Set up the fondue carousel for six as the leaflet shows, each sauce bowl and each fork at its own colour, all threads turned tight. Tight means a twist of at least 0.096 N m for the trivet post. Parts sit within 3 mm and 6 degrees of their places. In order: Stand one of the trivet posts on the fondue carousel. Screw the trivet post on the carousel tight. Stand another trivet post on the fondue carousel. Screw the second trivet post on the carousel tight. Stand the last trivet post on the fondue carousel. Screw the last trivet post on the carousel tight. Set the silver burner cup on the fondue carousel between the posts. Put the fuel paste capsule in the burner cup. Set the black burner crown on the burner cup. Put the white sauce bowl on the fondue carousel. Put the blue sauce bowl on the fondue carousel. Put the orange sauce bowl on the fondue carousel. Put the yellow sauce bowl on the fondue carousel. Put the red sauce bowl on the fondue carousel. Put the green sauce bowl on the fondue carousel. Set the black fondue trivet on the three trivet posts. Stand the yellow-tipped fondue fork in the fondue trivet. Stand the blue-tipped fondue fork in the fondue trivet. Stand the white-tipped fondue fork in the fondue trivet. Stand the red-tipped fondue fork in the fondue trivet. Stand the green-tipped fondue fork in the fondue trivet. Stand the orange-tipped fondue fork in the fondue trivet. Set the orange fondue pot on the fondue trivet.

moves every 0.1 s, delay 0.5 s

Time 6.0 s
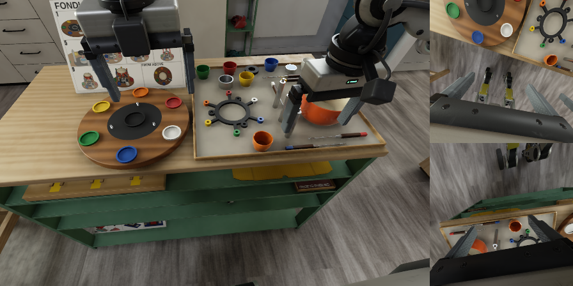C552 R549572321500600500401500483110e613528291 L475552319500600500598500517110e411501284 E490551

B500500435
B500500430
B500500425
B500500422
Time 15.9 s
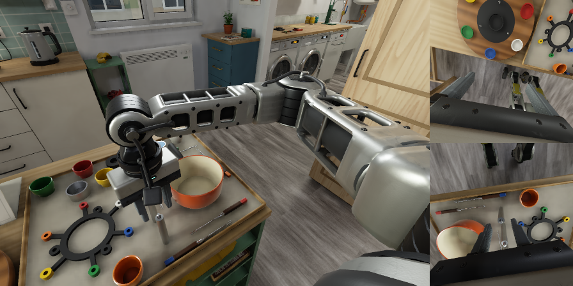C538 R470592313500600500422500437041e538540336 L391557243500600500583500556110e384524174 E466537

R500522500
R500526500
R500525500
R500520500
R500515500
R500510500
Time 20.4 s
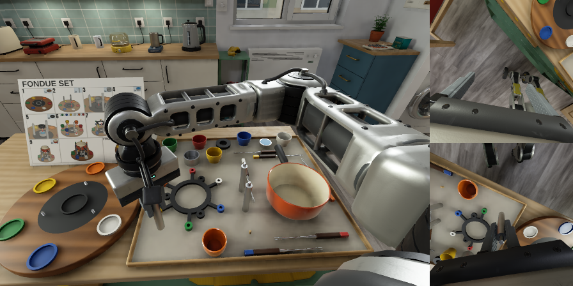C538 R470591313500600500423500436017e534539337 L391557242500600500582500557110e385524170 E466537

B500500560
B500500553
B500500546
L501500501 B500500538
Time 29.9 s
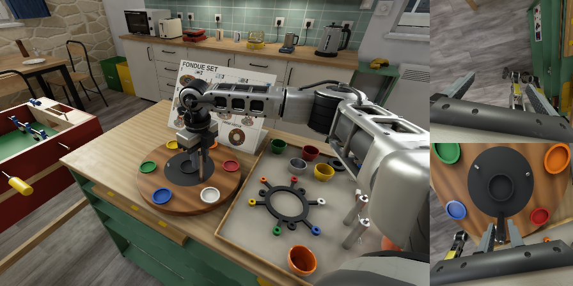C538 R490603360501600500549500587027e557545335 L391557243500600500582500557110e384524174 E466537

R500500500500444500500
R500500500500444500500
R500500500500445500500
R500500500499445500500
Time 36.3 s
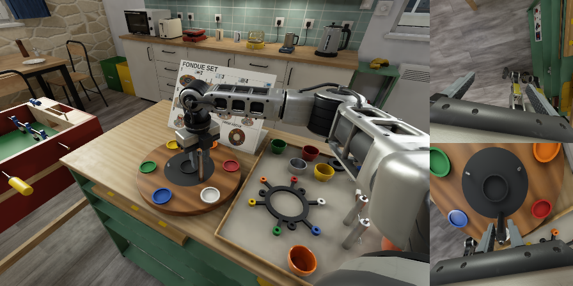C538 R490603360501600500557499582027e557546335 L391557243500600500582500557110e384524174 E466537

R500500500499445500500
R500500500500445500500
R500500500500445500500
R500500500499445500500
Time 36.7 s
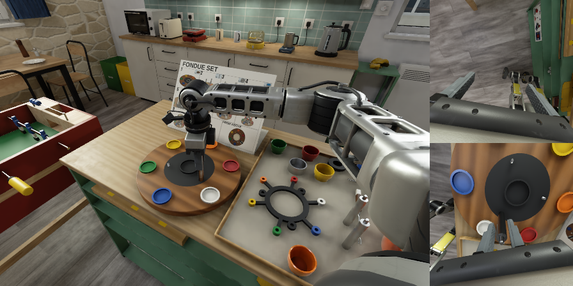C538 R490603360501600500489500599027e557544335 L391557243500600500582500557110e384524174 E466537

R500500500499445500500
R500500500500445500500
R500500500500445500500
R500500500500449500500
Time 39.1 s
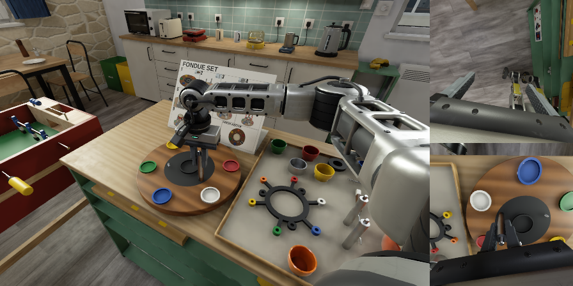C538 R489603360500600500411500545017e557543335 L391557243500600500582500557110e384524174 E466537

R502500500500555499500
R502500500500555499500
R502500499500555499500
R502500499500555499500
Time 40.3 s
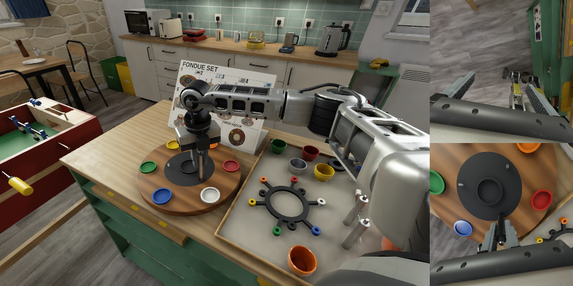C538 R489604361500600500598500520017e557547335 L391557243500600500583500557110e384524174 E466537

R500500499500555500500
R500500499500555500500
R500500499500552500510
R500500499500533500500
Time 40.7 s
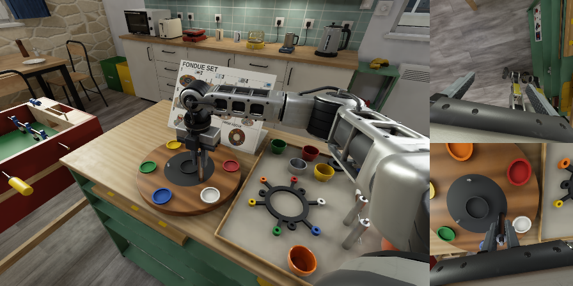C538 R490604360500600500575500433017e557548334 L391557243500600500583500557110e384524174 E466537

R500500500
hold
R500500501500496500500
R500500500500477500500
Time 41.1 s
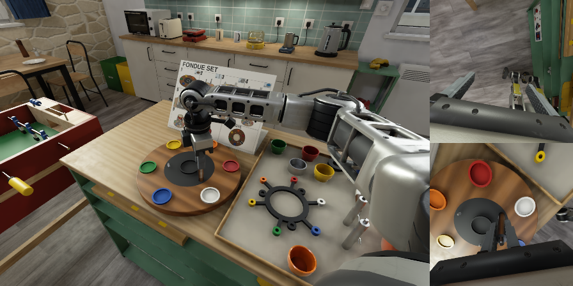C538 R490604360500600500513500401017e557549334 L391558243500600500582500557110e384524174 E466537

R500500500500457500500
R500500500500447500500
R500500500499445500500
R500500500499445500500
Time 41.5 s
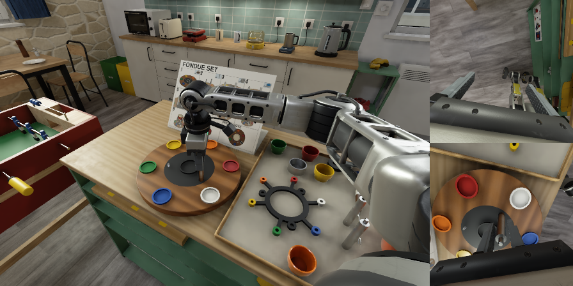C538 R490604360500600500494500400027e557550334 L391558243500600500582500557110e384524174 E466537

R500500500500445500500
R500500500500445500500
R500500500500445500500
R500500500500445500500
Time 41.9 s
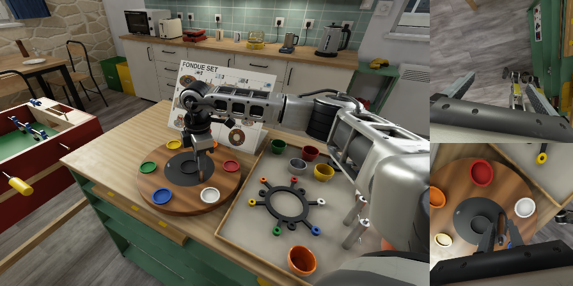C538 R490604360500600500554500416027e557549334 L391558243500600500582500557110e384524174 E466537

R500500500500445500500
R500500500500445500500e501494501
R500500500499444500500
R500500500499444500500
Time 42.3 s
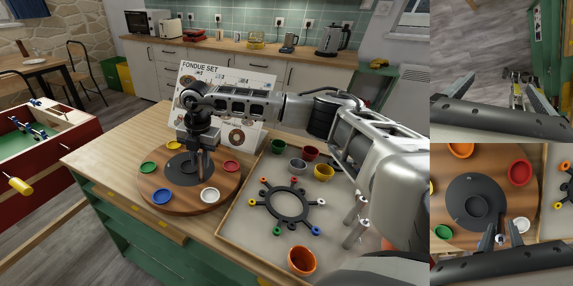C538 R490604360501600500598499482027e557548335 L391558243500600500582500557110e384524174 E466537

R500500500500445500500
R500500500500445500500
R500500500500445500500
R500500500499445500500
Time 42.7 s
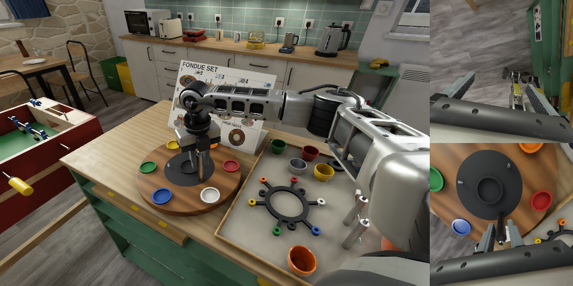C538 R490604360501600500580499560027e557546335 L391558243500600500583500557110e384524174 E466537

R500500500499445500500
R500500500499445500500
R500500500500445500500
R500500500500445500500
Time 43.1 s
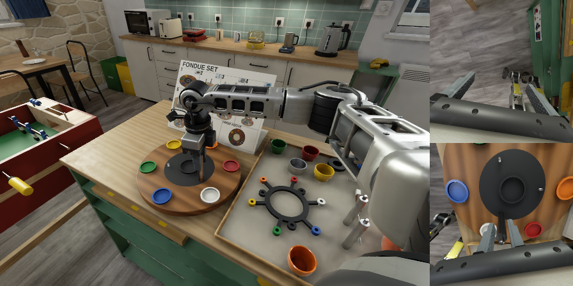C538 R490604360501600500499500600027e557545335 L391557243500600500582500557110e384524174 E466537

R500500500499445500500
R500500500499445500500
R500500500500445500500
R500500500500445500500
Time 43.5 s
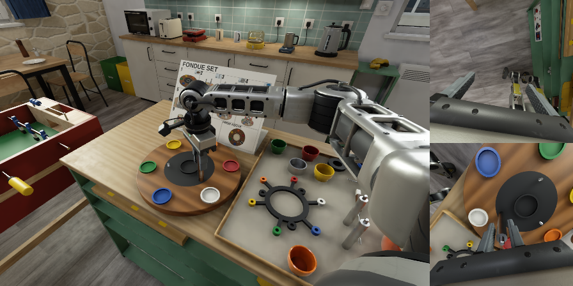C538 R490604360501600500426501568027e557544335 L391557243500600500583500557110e384524174 E466537

R500500500500449500500e499496501
R500500500500468500500
R500499500500488500500
hold
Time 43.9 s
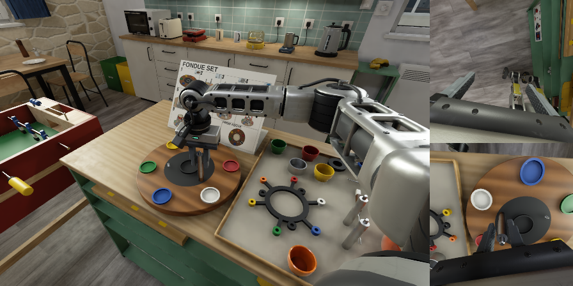C538 R490604360501600500400501492027e557544335 L391557243500600500583500557110e384524174 E466537

R500500500
R500500500499500500473
hold
hold
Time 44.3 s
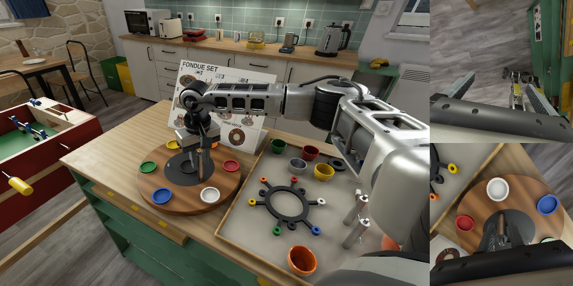C538 R490604360501600500416501446027e557542336 L391557243500600500582500557110e384524174 E466537

hold
R500501500500504500500
R500501500501523500500
R500501500501544500500
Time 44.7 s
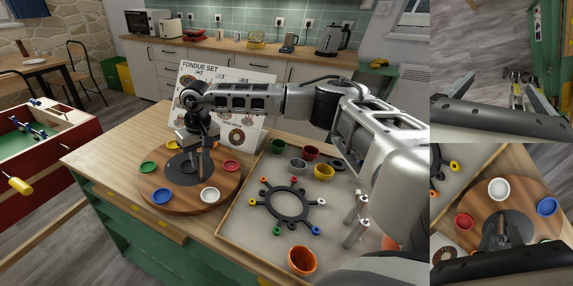C538 R490603360501600500416500445017e557542336 L391557243500600500582500557110e384524174 E466537

R500501500500553500500
R501501500501555500500
R501501500501555499500
R501501501500555499500
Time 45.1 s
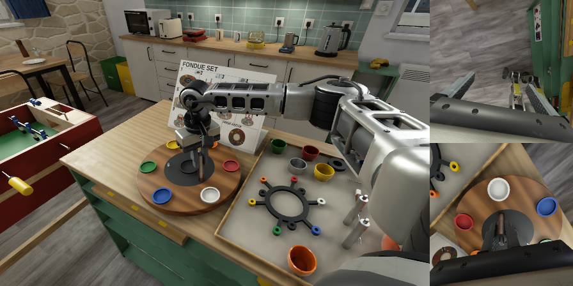C538 R490604360500600500413500451017e557543336 L391557243500600500583500557110e384524174 E466537

R501501500501555499500e500499500
R501501500501556499500
R501501500500556499500
R502501500500555499500
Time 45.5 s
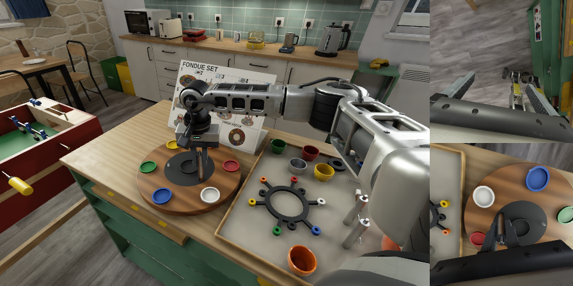C538 R489604360500600500407500536017e557544335 L391557243500600500583500557110e384524174 E466537

R502501500500555499500
R502501500500555499500
R502501500500555499500
R502501499500555499500
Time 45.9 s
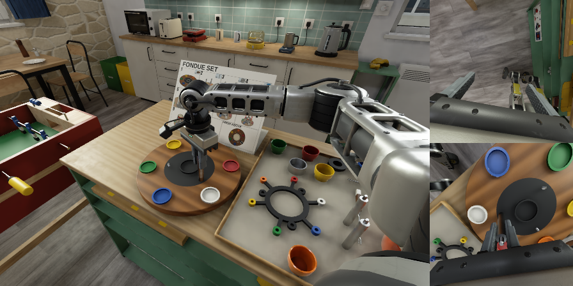C538 R489604360500600500454500589017e557544335 L391557243500600500583500557110e384524174 E466537

R502501499500555499500
R501501499500555499500
R501501499500555499500e499500500
R501501499500555499500
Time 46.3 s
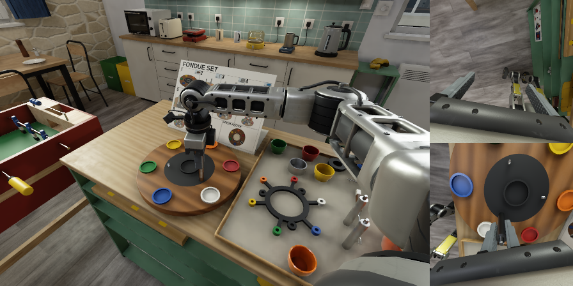C538 R489604360500600500534500594017e557546335 L391557243500600500583500557110e384524174 E466537

R501501499500555499500
R501501499500555499500
R501501499500555499500
R501501499500555499500
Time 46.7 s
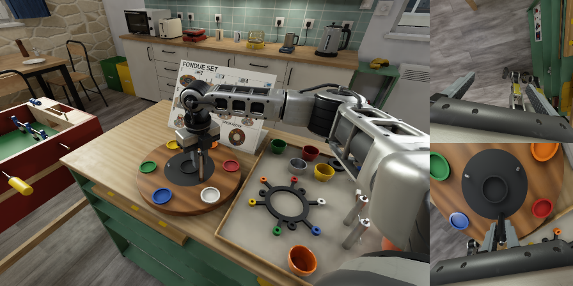C538 R489604361500600500596500530017e557547335 L391557243500600500582500557110e384524174 E466537

R501501499500555500500
R500501499500555500500
R500501499500556499500
R500501499500552500510e500501500
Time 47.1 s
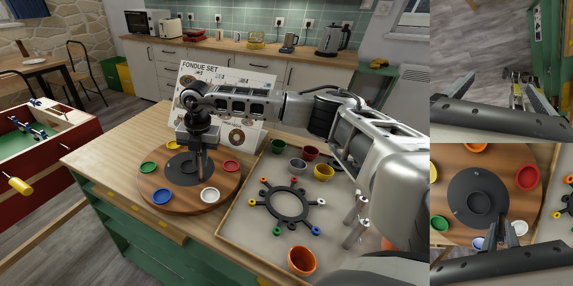C538 R489604361500600500591500459017e557548335 L391558243500600500583500557110e384524174 E466537

R500501499500532500500
hold
R500499501500502500500
R500499501500497500500
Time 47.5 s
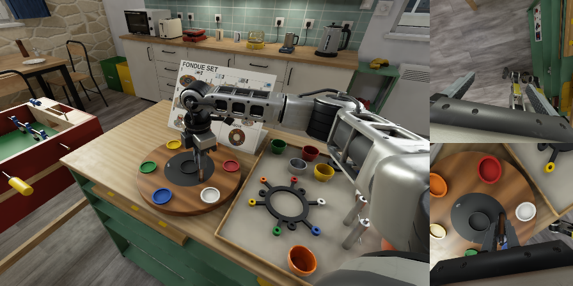C538 R490604360500600500522500402017e557550334 L391558243500600500582500557110e384524174 E466537

R500500500500477500500
R500500500500456500500
R500500500500447500500
R500500500500445500500
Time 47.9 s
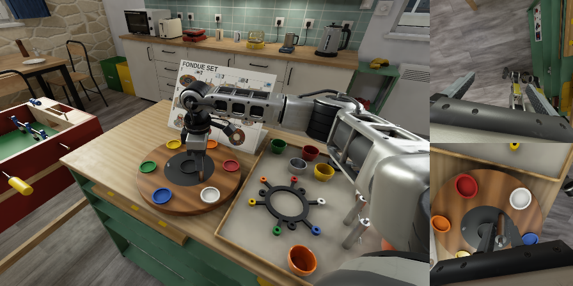C538 R490604360500600500493500400027e557549334 L391557243500600500582500557110e384524174 E466537

R500500500499445500500
R500500500499445500500
R499500500500445500500
R499500500500445500500
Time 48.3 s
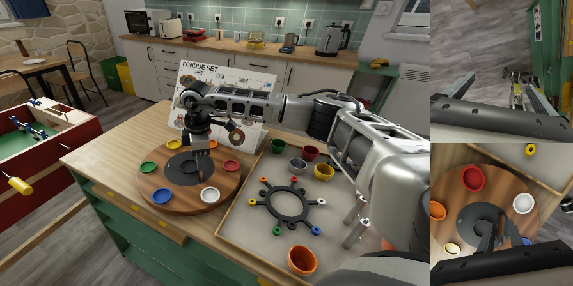C538 R490604360500600500536500407027e557549334 L391557243500600500582500557110e384524174 E466537

R500500500500444500500
R501500500500445500500
R501500500500445500500e501494501
R500500500500445500500
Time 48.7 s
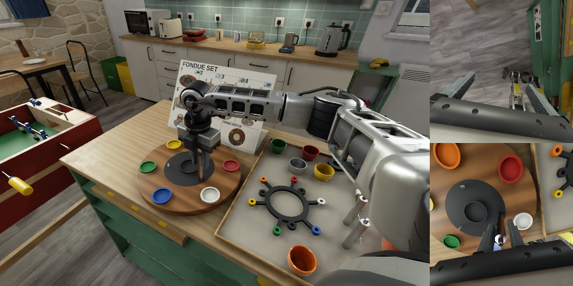C538 R490604360501600500596499472027e557548335 L391557243500600500583500557110e384524174 E466537

R499500500500445500500
R500500500499445500500
R500500500499445500500
R500500500500445500500
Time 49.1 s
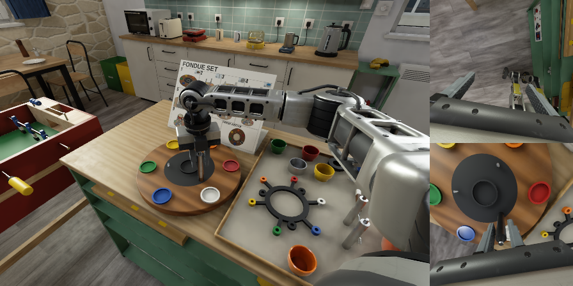C538 R490604360501600500590499543027e557546335 L391557243500600500583500557110e384524174 E466537

R500500500500445500500
R500500500499445500500
R500500500499445500500
R500500500500445500500
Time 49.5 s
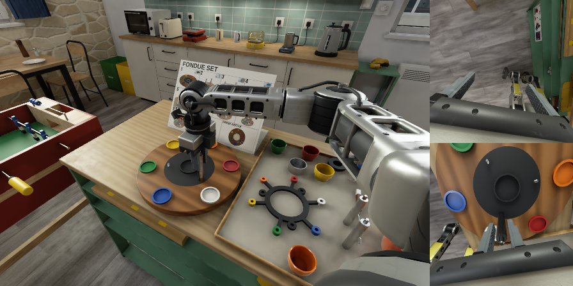C538 R490604360501600500520500598027e557545335 L391557243500600500583500557110e384524174 E466537

R500500500500445500500
R500500500499445500500
R500500500499445500500
R500500500500444500500e499495501
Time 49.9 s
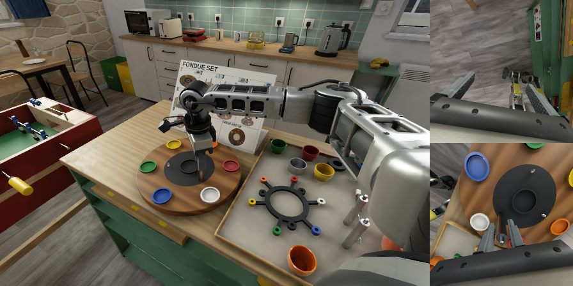C538 R490604360501600500451501587027e557544335 L391557243500600500582500557110e384524174 E466537

R500500500500444500500
R500499500500449500500
R500500500499468500500
hold
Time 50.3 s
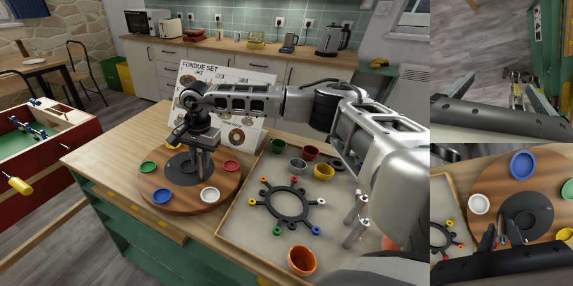C538 R490604360501600500403501523027e557544335 L391557243500600500582500557110e384524174 E466537

R500500500500498500500
hold
R500500500500501500473
hold
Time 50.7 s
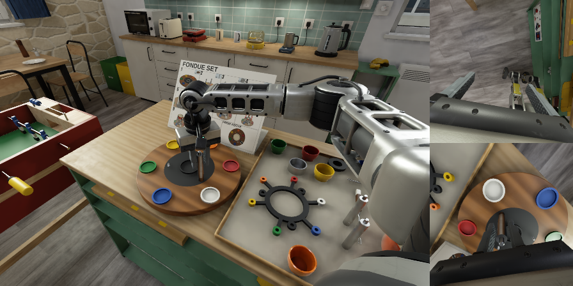C538 R490604360501600500414501449027e557542336 L391557243500600500583500557110e384524174 E466537

R500501500500500500500
hold
R500501500500504500500
R500501500500523500500
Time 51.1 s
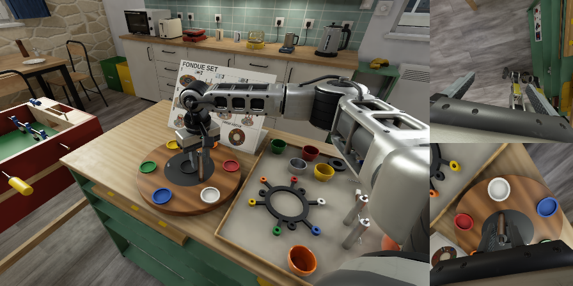C538 R490604360501600500416500445027e557542336 L391557243500600500583500557110e384524174 E466537

R500501500500543500500
R500501500501553500500
R501500500501555500500
R501500500500555500500
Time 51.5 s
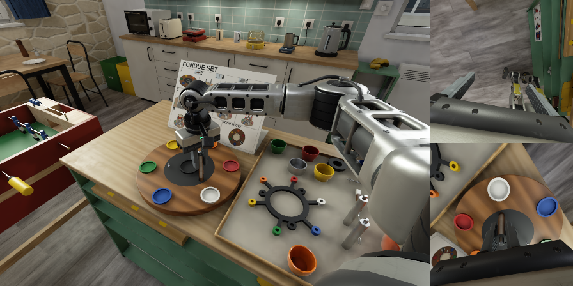C538 R490604360500600500416500446017e557542336 L391557243500600500582500557110e384524174 E466537

R501500500501555499500
R501500500501555499500
R501500500500555499500e500499500
R501500500500555499500
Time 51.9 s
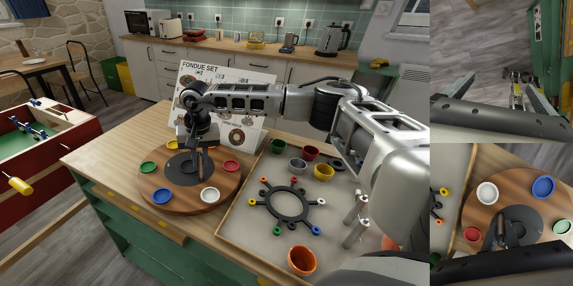C538 R489604360500600500401500517017e557543335 L391557243500600500582500557110e384524174 E466537

R501500500501555499500
R502500500500555499500
R502500500500556499500
R502500500500556499500
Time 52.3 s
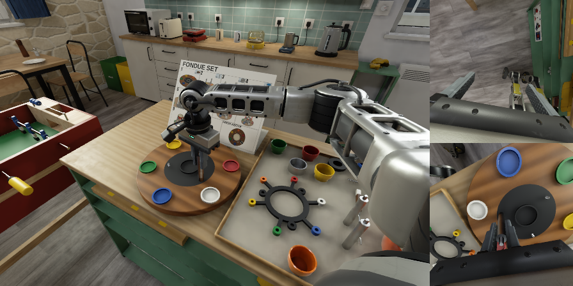C538 R489604360500600500445500583017e557544335 L391557243500600500582500557110e384524174 E466537

R501500499500555499500
R501500499500555499500
R501500499500555499500
R501500499500555499500
